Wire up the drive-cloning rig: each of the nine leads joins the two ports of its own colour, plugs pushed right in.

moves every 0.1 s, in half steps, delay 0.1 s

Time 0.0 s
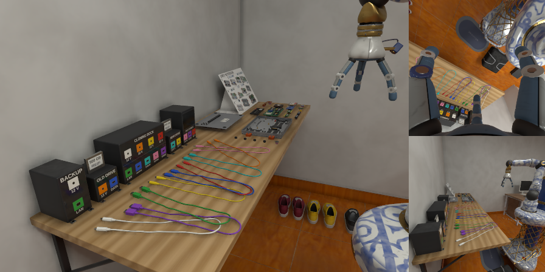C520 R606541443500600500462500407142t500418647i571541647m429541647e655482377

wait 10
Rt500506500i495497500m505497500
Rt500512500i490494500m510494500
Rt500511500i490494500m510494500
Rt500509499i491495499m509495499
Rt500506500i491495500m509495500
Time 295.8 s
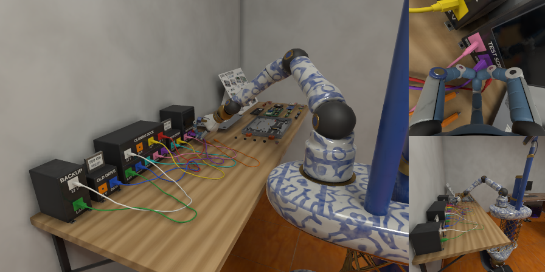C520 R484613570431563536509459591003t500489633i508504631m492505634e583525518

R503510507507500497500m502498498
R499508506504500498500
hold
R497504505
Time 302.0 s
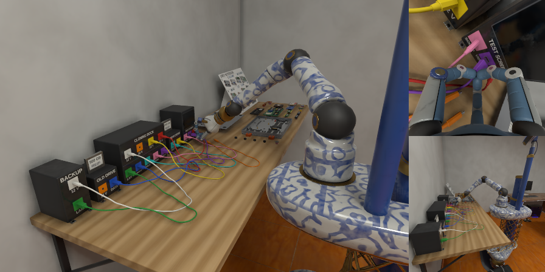C520 R484614569431562537514460591003t500490633i507504632m492506634e585526518

R493506507
R495506509
R494504506
R492502505
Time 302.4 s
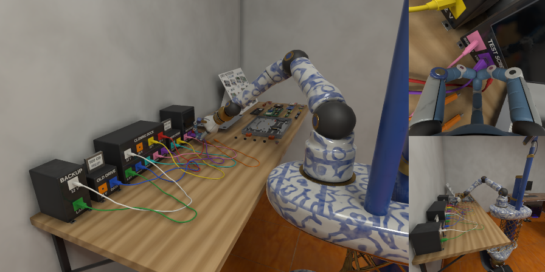C520 R484614570431562537514460591003t500490633i507504632m492506634e584527519

R492502505
R492500502
hold
hold
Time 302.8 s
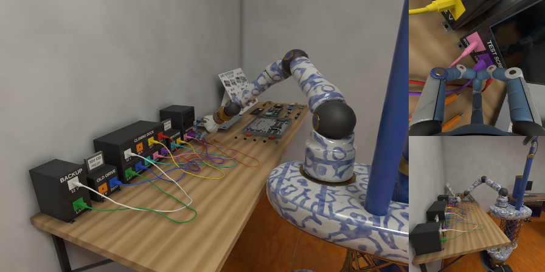C520 R483613570431562538514460591003t500490633i507504632m492506634e583526518

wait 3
R498504503
R502504501
R503504502503500499500
R501504505
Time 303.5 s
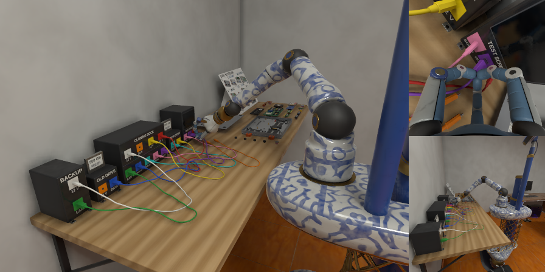C520 R484613569431562538514460591003t500490633i508504632m492506634e584526518

hold
R499504506
R497504505
R496504507
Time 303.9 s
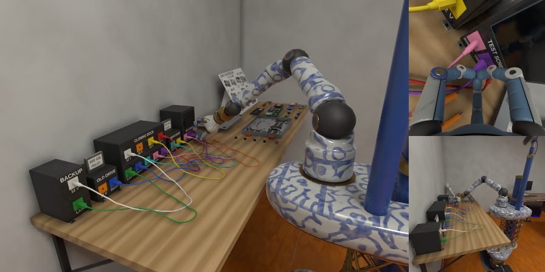C520 R484613570431561538514459590003t500490633i508504632m492506634e584526518

R496504507
R494504506
R492504505
R491502504
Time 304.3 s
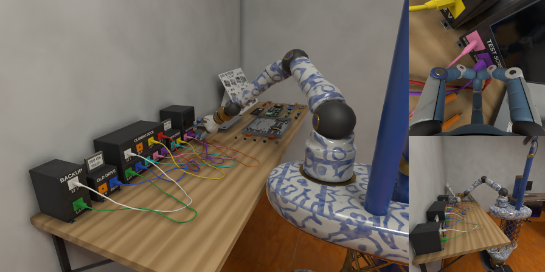C520 R484613570431561538514459590003t500490633i508504632m492506634e583526518

R491502504
hold
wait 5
R488504504
R482504506497498501500
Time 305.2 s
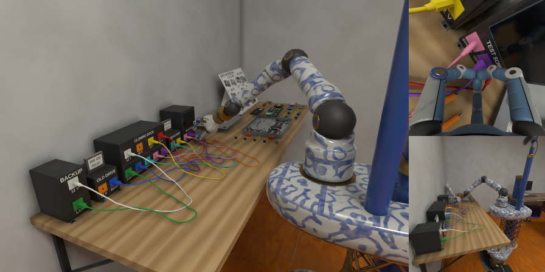C520 R483613570431562538514459590003t500490633i508504632m492506634e583526518

R481504507
R480506506497498501500
R479506508498498503500
R476508509
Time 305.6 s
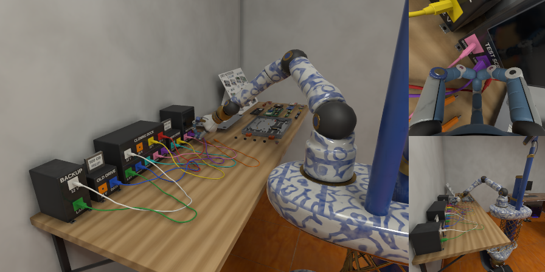C520 R482613570431562537513461591003t500489633i507504631m491505632e582526518

R475508510
R478508510498498499500t500503499m504497499
Ri499499500m505497499
Rt500504499i499499499m506496498
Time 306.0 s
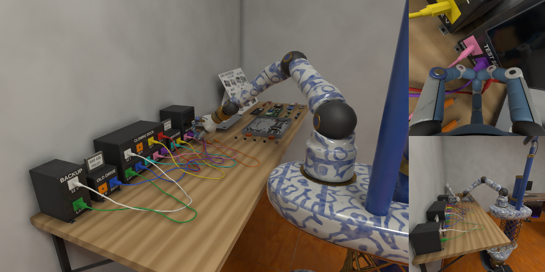C520 R481613571430562536513462591003t500489632i507504631m491505632e582528519

Rt500505498i498499498m507496497
Ri498499498m508496497
Rt500506498i498499499
Ri498499499m508495497
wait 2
R486506503t500505498m507496497
R493506500t500500499i504502501m502499499
R496506500t500495500i508505502m496502500
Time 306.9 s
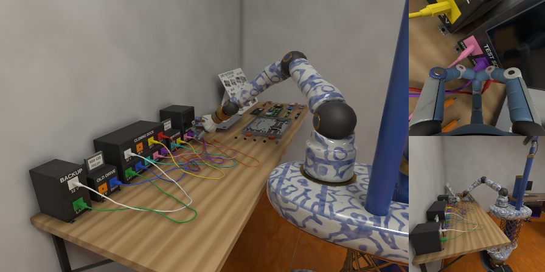C520 R481613571430562536513462591002t500490632i505503630m491506632e582528519

Rt500493501i510506503m494503501
R497502501t500492501m493503501
R503498499498500496500t500494501m493503501
R509490496495500492500t500495501m494502501
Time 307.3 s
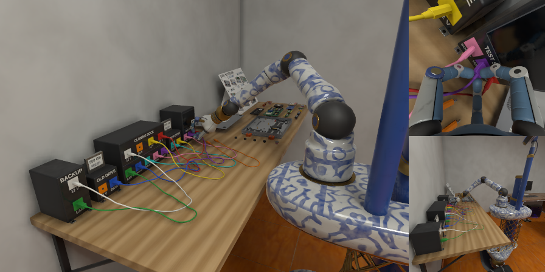C520 R481613570430562535512461591015t500485632i514508632m487508632e582527519

R513482494493500489500t500496501
R519478493494500487500m498500501
R520478491495500490500t500501500m502499500
R524482491497500493500t500503500
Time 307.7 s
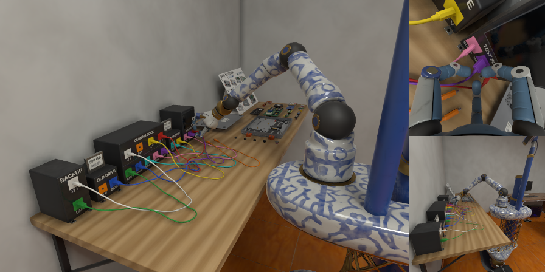C520 R484609568435568533510464593023t500479633i515509633m482510633e579519514

R530484490498500496500t500504500i499499500m503499500
R536476487496504495500t500502498i497498498m503499498
R543468487491510492500t500501500i499500500m501500500
R547472491487516487500
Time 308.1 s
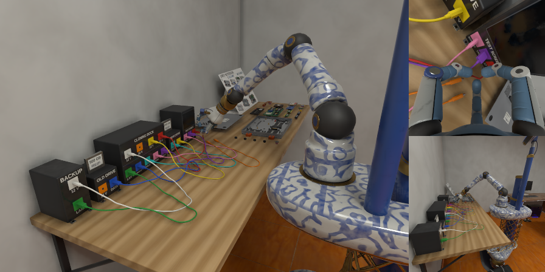C520 R491604565438571532510466593018t500483633i515508633m485509633e582511509

R547480496484522483500
R549490497485526482500i501500500
R550502498485528482500
R545518499486528484500
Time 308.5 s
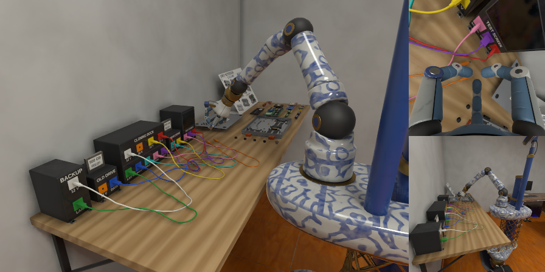C520 R503599563451580533521474594018t500483633i514509633m485509633e576499498

R538532500489528484500
R531546500489528484500
R521552501492526486500
R512544503496520488500
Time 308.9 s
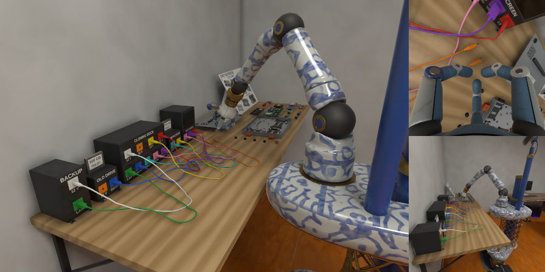C520 R512605562467588534538479590018t500483633i515508632m485509633e566497493

R506530501498514492500
hold
hold
R500504504
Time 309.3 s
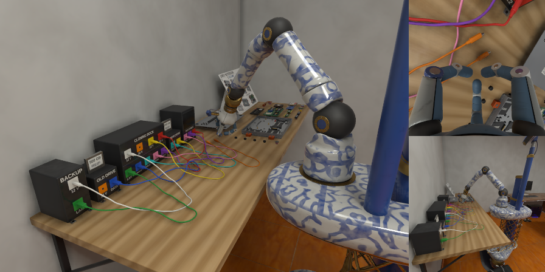C520 R514611562476590535546479586018t500483633i515508632m485509633e558499492

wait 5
R498506503
hold
hold
hold
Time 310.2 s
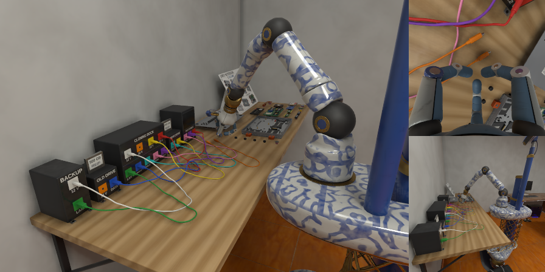C520 R514612562476590535546478586018t500483633i515508632m485509633e558500492

R494516510498504499500
R487528518498506499500
R479534522498508499500
R479534522499510502500
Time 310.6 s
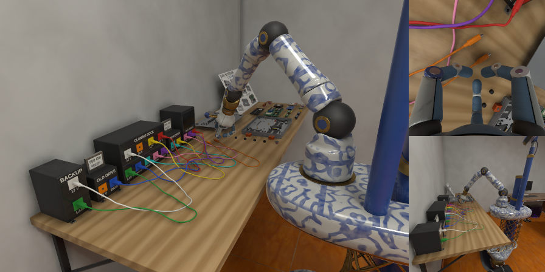C520 R512615564478591535548479585018t500483633i515508632m485509633e555502493

R481530519499508502500
R488520516500506500500
R495512509
hold
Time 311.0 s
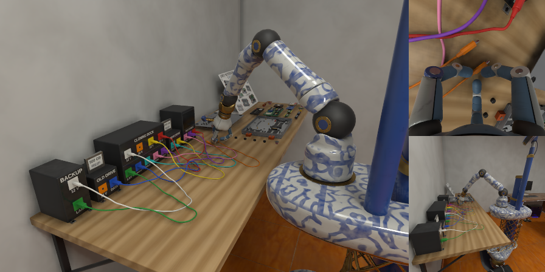C520 R510620567479591536553480582018t500483633i515508632m485509633e550508496

R498504503
hold
hold
hold
R499508506
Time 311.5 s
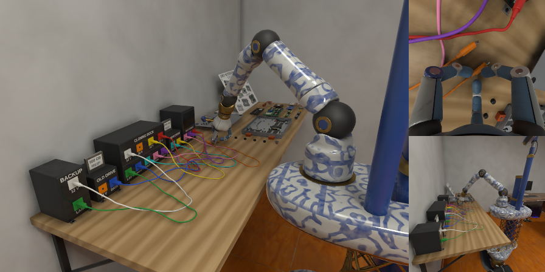C520 R509620567479591536553480582018t500483633i515508632m485509633e550508496

R496514510501502498500
R496516510
R499514506
R500510504
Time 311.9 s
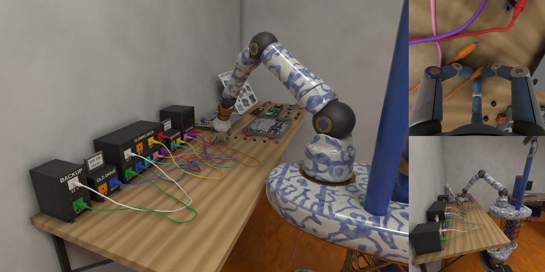C520 R509622568480591537554479582018t500483633i515508632m485509633e548510496

hold
R500506504t500503500i498499500m502498500
Rt500505500i496498500m504497500
Rm504497500
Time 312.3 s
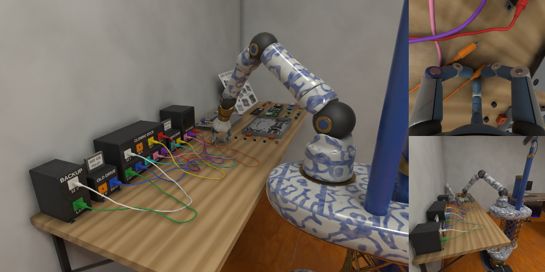C520 R509623568480591537554479582016t500485633i514508632m486508633e548510496

Rt500504500i496498501m505498500
Rt500499500i496498501
Rt500502498i498499499m502499498
Rt500503497i497498497m504497496
Rm504498496
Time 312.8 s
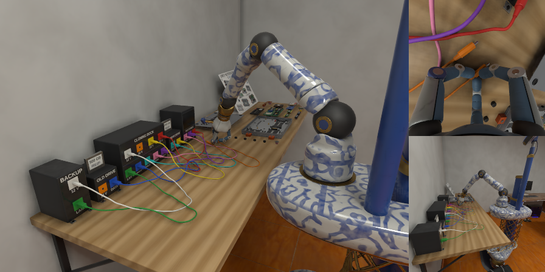C520 R509622568480591537554479581009t500487633i511506632m489506633e548510496

Rt500504498i497499499m504497497
R498502503i498499500
R498496503m504497498
R498488503i500500501
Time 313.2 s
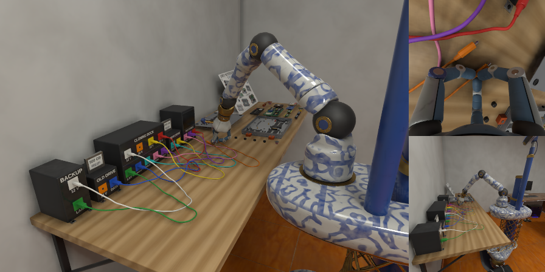C520 R509623568480591537554479581005t500489632i509505630m491506632e548510496

R499482502i501500501m503497498
R499478502t500502499i502501502m501497499
R498472503
R498474503i501500500
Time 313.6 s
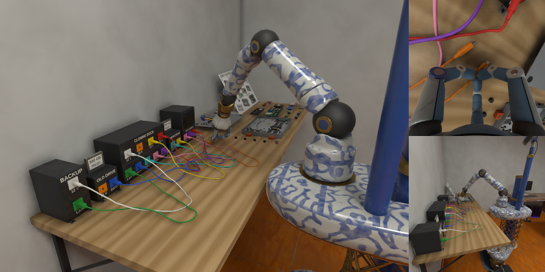C520 R509618568480591537554479581005t500489632i509505631m491506632e549508495

R498478503i500500499
R500490504
R500500504
hold
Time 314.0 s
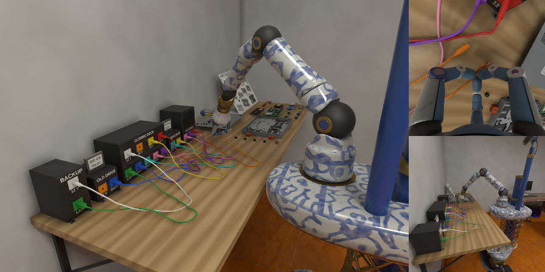C520 R509613568480591537554479582005t500489632i509505631m491506632e550505493

hold
hold
R501488491503490502500t500503498i498499499m503497497
R504472479507482507500
R506460466510476511500t500504498i497498499m504496497
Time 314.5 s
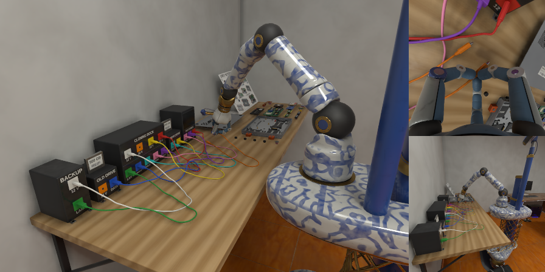C520 R509611566477590538550478584005t500489632i509505630m491506632e551504492

R505456461512470512500t500504497i497498498m505495495
R503454453513468510500t500505497i496498498m506495495
R500456446512466507500m507494494
R493464439507464504500t500507496i497499499m508493494
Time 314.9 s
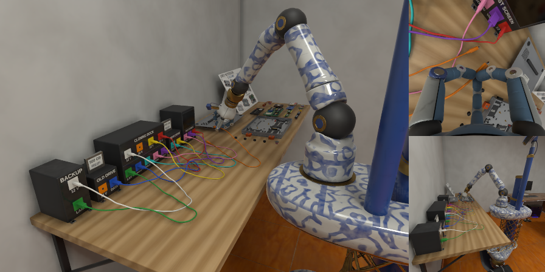C520 R510600556462584540533472590002t500490632i506503629m491506632e568493489

R487472436501464503500i497498498m508494494
R483480431497462501500t500506497i497499499
R480484429497462501500t500505497i498499499m506495495
R479486426497464501500t500504498i500500501m505495497
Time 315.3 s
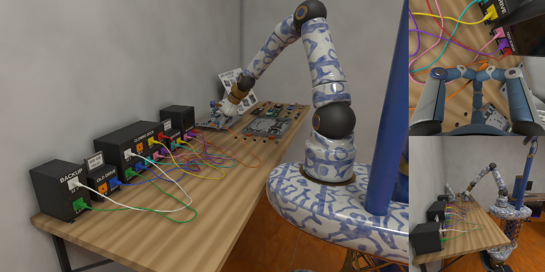C520 R507593541451582529507470595002t500490632i506503629m492506632e581488485

R479486426496464502500t500503498i501500501m504496497
R478486428495462504500t500503499i501501502m503497498
R480486429497462505500t500502499i502501502
R478486428500462507500m502497498
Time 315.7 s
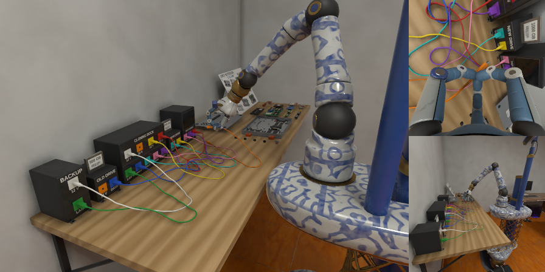C520 R503589524444582514482471594002t500490633i506504630m492506633e589487483

R478488425499464509500
R479490424499464509500m502497499
R481492420500464507500i502501502
R481496416500464504500
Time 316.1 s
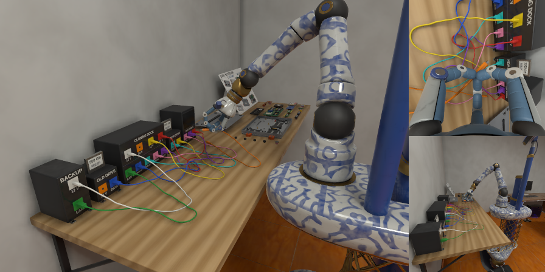C520 R499586506438578500459468585003t500490633i507504630m492506633e597488484

R483502412499462502500
R484506408499462497500m501498498e493498500
R485510406500464496500e482494496
R484512403499464497500
